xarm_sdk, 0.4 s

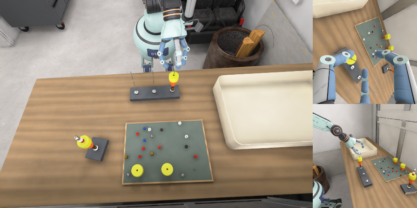R 437 54 233, 63 7 -77, 48 -82 31, 59, tips 0 -38 147, 32 19 146, -33 19 147. Base. Camera 842 -24 689, -46 -1 -89, 5 100 -4
arm.set_servo_cartesian([437.1, 54.5, 232.7, 158.1, -33.4, 42.7])
arm.set_gripper_position(356)
arm.move_thumb(0.0, -38.2, 147.1)
arm.move_index(32.1, 18.6, 146.3)
arm.move_middle(-32.7, 19.4, 147.0)
base.move(0.0, 0.0, 0.0)

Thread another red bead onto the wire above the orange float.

arm.set_servo_cartesian([490.1, 64.2, 222.6, 159.2, -32.0, 42.4])
arm.set_gripper_position(301)
arm.move_thumb(0.0, -31.7, 146.3)
arm.move_index(27.3, 15.8, 146.4)
arm.move_middle(-27.0, 16.2, 146.1)
base.move(-0.2, 0.1, 0.0)
